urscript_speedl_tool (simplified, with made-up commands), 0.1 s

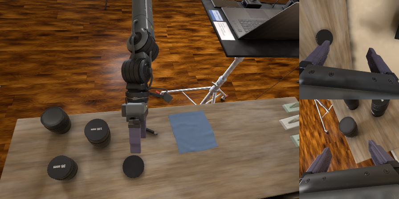R -427 455 229, 63 77 10, -10 20 -97, 94. L 19 486 141, 9 63 -77, -19 -75 -63, 94. Camera 1515, 9 86 51, 99 -10 0

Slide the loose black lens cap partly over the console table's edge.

right: speedl(in_tool([-0.058, 0.020, 0.072, 0.00, 0.00, 0.00]), a=5)
right: rq_move(0)
left: speedl(in_tool([-0.019, -0.070, 0.059, 0.00, 0.00, 0.00]), a=5)
left: rq_move(0)
